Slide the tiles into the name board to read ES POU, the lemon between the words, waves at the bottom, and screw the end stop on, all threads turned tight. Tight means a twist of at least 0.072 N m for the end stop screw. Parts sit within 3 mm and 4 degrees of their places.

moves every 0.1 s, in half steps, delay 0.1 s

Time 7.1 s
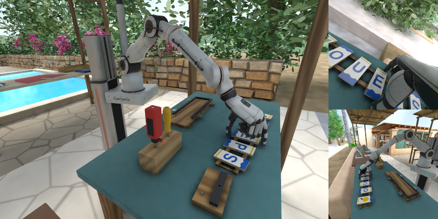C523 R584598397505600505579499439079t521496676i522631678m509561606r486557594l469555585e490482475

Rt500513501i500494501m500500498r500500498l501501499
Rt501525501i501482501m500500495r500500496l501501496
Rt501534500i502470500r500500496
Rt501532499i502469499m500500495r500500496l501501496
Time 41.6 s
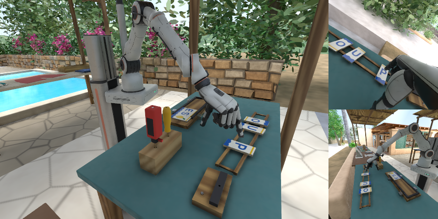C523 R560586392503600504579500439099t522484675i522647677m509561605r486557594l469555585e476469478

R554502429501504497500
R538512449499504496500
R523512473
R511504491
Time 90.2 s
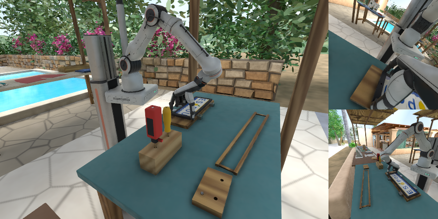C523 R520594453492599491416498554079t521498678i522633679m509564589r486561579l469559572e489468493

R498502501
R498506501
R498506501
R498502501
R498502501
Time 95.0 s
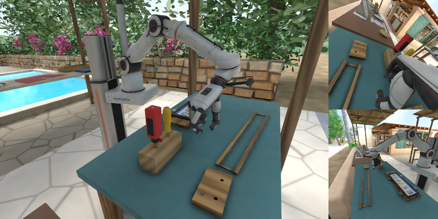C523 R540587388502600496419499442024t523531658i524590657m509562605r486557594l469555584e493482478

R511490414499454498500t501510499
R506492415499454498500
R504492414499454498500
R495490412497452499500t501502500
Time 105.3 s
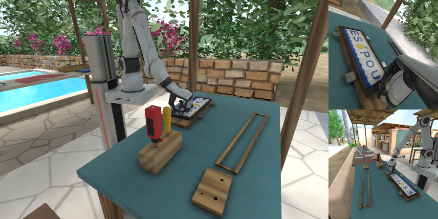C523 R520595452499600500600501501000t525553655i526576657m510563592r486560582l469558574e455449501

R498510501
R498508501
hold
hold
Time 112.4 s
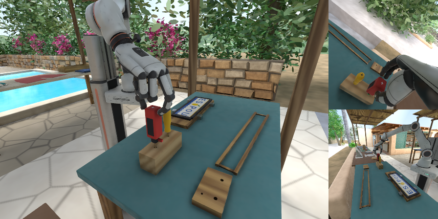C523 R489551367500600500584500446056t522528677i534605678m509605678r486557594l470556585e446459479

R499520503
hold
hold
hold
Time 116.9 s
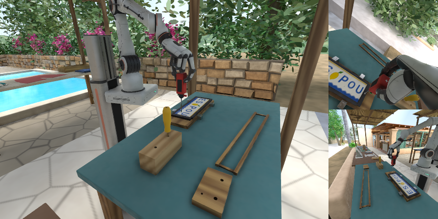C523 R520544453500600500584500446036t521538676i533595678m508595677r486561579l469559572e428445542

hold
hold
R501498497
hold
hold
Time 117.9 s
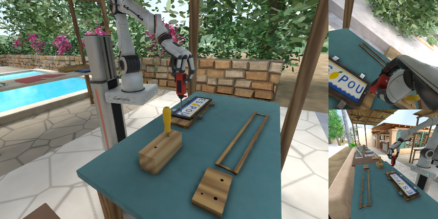C523 R519545452501600500584499446036t521538676i533595678m508595677r486561579l469559572e429445542

R500510500
R498510501
R498506501
hold
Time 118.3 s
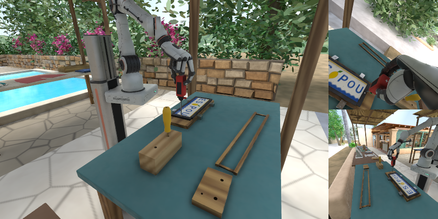C523 R519547452501600499584499446036t521538676i533595678m508595677r486561579l469559572e429445542

hold
hold
R500498500
R500490500
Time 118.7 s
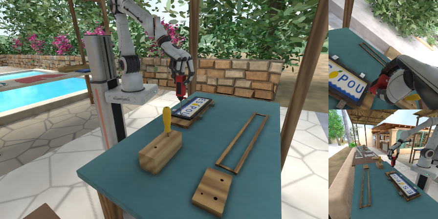C523 R519547452501600500584499446036t521538676i533595678m508595677r486561579l469559572e429445542

R500482500
R500478500
R500484500
R500492500
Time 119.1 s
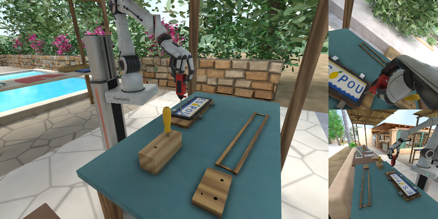C523 R519544452501600500584499446036t521538676i533595678m508595677r486561579l469559572e429446543

hold
hold
R500502500502500499500
R500508500
R500510500
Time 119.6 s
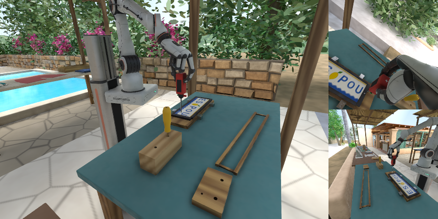C523 R519544452501600500584499446036t521538676i533595678m508595677r486561579l469559572e429445542

R500510500
R498510501
R498510501
hold
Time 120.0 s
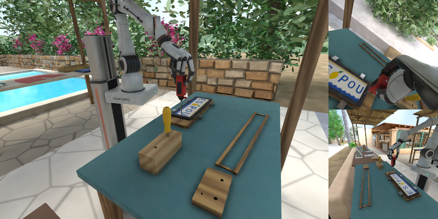C523 R519547452501600500584499446036t521538676i533595678m508595677r486561579l469559572e430445541

R500500500
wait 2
R500504500
R500508500
R500510500
hold
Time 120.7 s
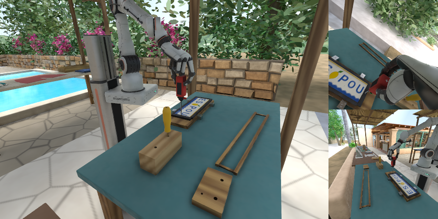C523 R519548452501600500584499446036t521538676i533595678m508595677r486561579l469559572e430445541

R498510501
hold
hold
hold
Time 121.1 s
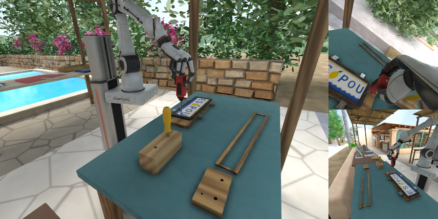C523 R519548452501600500584499446036t521538676i533595678m508595677r486561579l469559572e430445541

hold
hold
R498512501
hold
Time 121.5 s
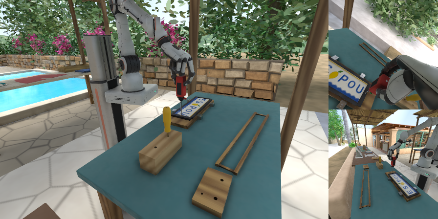C523 R519548452501600500584499446036t521538676i533595678m508595677r486561579l469559572e430445541

hold
hold
hold
hold
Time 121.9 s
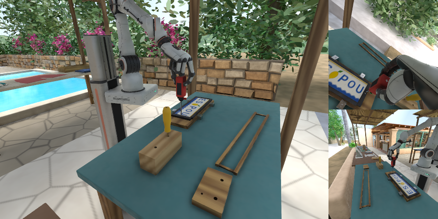C523 R519548452501600500584499446036t521538676i533595678m508595677r486561579l469559572e430445541

hold
R501510502
hold
R498510501
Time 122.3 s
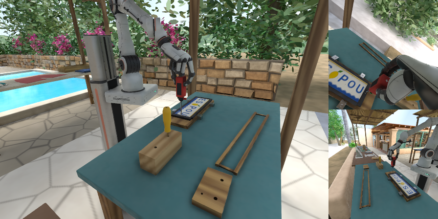C523 R519548452501600500584499446036t521538676i533595678m508595677r486561579l469559572e430445541

R498510501
hold
R499512503
hold
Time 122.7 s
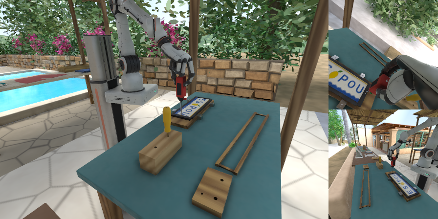C523 R519548452501600500584499446036t521538676i533595678m508595677r486561579l469559572e430445541

hold
hold
hold
hold
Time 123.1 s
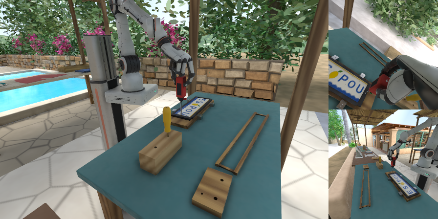C523 R519548452501600500584499446036t521538676i533595678m508595677r486561579l469559572e430445541

hold
hold
R500512500
hold
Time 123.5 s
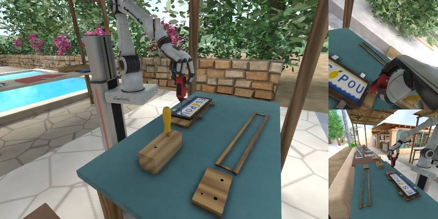C523 R519549452501600500584499446036t521538676i533595678m508595677r486561579l469559572e430445541

hold
hold
hold
hold
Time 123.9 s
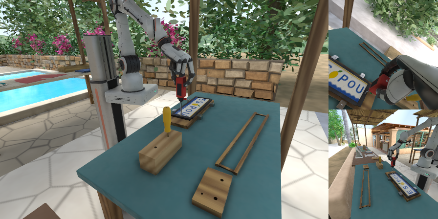C523 R519549452501600500584499446036t521538676i533595678m508595677r486561579l469559572e430445541

R499510503
hold
hold
hold
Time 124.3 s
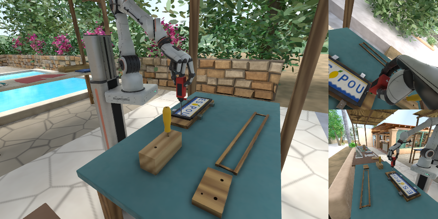C523 R520549452501600500585499447036t518538676i533594678m509596677r486561579l469559572e430445541

hold
R498510501t509528492i499488497
Rt512529492
hold
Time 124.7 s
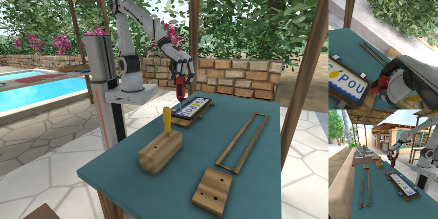C523 R519549452501600500585499447035t512537675i534591677m509597677r486561579l469559572e430445541

R499512498t516530492m498484495
Rt518530492
hold
Rt520530491
hold
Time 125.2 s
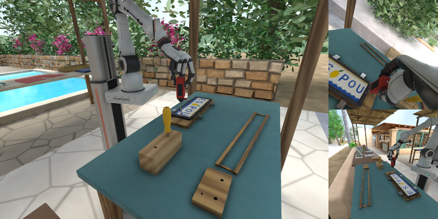C523 R520549452501600500586499448035t512537675i534591677m509597677r486561579l469559572e430445541

Rt521531491i498491497m498483494
hold
Rt522531491
hold
Rt523531491
hold
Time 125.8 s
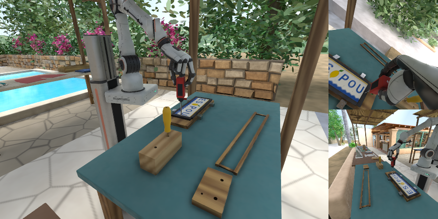C523 R520549452501600500586499449035t513538675i534591677m509597677r486561579l469559572e431445540

hold
R498504501
R498496501
R498494501502502499500
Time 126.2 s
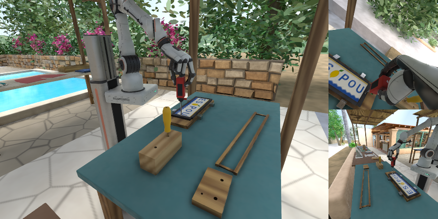C523 R520549452501600500586499449036t514537675i534592677m509597677r486561579l469559572e430445541

R498494501502496499500t523531491i497489497
R498494501500486500500
R500492500500476500500
R500490500500476500500
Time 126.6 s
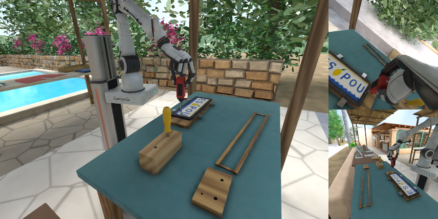C523 R519549452501600500591499459036t519537676i533593678m509596677r486561579l469559572e433445538

R500490500502482499500
R500488500502488499500
R500488500500492500500t512531490i498485495m499487495
R500486500500492500500
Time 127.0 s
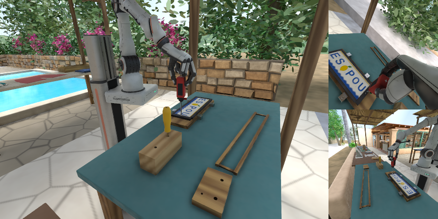C523 R519548452500600501596500474036t526537677i533595678m508594677r486561579l469559572e435444536

R498484501502492499500
R498478501t497529491i499485496m501488496
R498474501
R498474501
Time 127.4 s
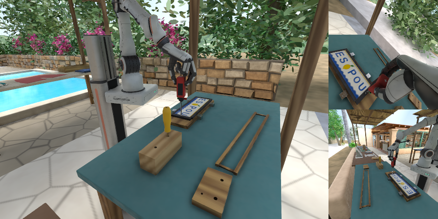C523 R520547452501600501598499479036t527538676i533596678m508594677r486561579l469559572e435444535

hold
Rt501529491m499486494
hold
hold
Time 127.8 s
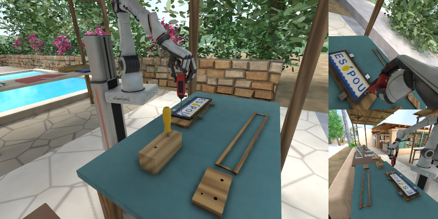C523 R519545452501600501598499478036t524538676i533596678m509595678r486561579l469559572e435444536

Rt502529491
R498500501
hold
Rt503529491
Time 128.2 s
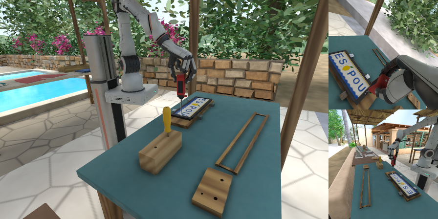C523 R519545452501600501598500478036t525538676i533596678m508595677r486561579l469559572e435444536

R500498500
hold
hold
R491476487498502501500
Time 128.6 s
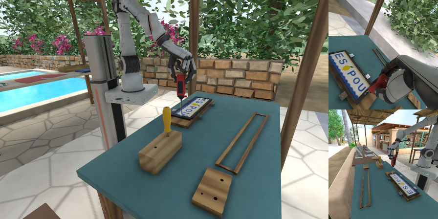C523 R519546452501600501598500478036t526538676i533596678m508594677r486561579l469559572e435444535

R481454467495506503500
R467446442494510506500
R457452423494514509500
R452456412494518509500t503529491
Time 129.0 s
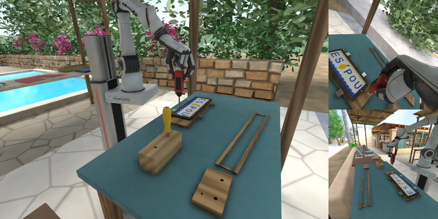C523 R514537443498600498596502473036t527538676i533596678m508594677r486561579l469559572e436444535

R453458409492518510500
R452460407490516511500
R453462406492516510500
R455462405494514509500
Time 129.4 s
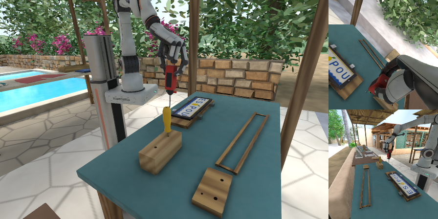C523 R503529423491599495592506461036t528538676i533596678m508594677r486561579l469559572e440444528

R458462403494512506500
R460466402495512503500
R463466400498510501500
R470468395501506497500
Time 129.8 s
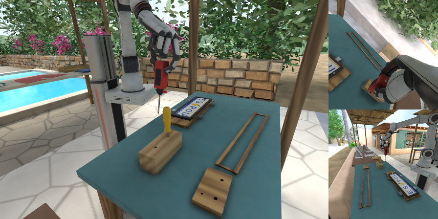C523 R494522402488599494587508452036t528538676i533596678m508594677r486561579l469559572e443445514

R475472392502504492500
R480484392504502488500
R483498394505500485500
R488534412503498486500
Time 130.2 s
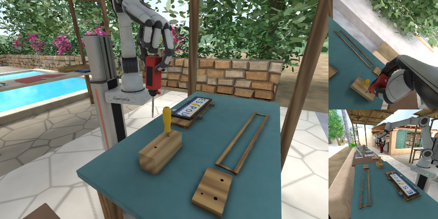C523 R490517379494600498587504451036t528538676i533596678m508594677r486561579l469559572e445452491

R492568436502498489500
R494578466
R500566488
R499536503
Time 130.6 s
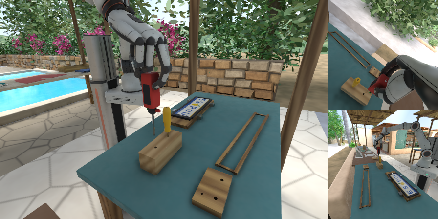C523 R488531366501600501588500452036t528538676i533596678m508594677r486561579l469559572e445458480

R501510504t503529491m500488496
hold
hold
hold
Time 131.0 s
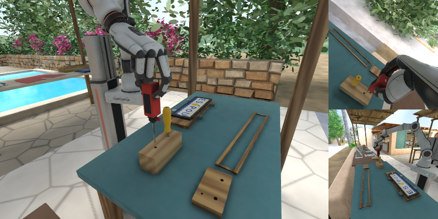C523 R488534367501600500587499452036t529538676i533596678m509593677r486561579l469559572e445458480

hold
R501494504
R502494506
hold
hold
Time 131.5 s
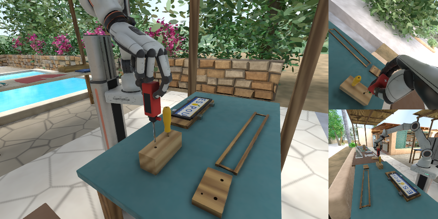C523 R488534367501600500587499452035t529538676i533596678m509593677r486561579l469559572e445457481

hold
R498506501501498497500
R496514498501494497500
R494516499500492500500
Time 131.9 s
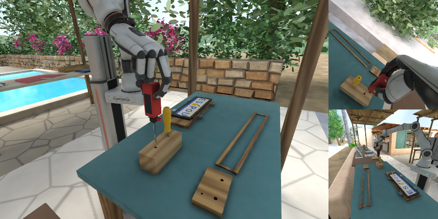C523 R488536367502600500588499453035t529538676i533596678m509593677r486561579l469559572e445458479

R498512501500494500500
R501512504500494500500
R499520503500494500500
R499534503
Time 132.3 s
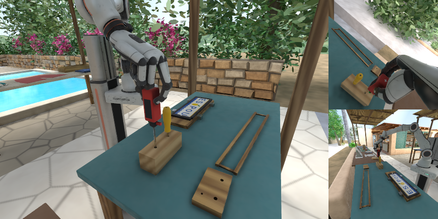C523 R488540366501600500591499458035t529538676i533596678m509593677r486561579l469559572e445460477

R499548503
R501552502
R501548502
R499532503
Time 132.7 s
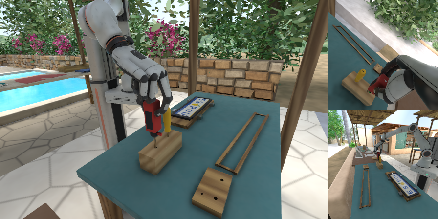C523 R488552366501600501591499458035t529538676i533596678m509593677r486561579l469559572e445461475

R499514503
R499504503
hold
hold
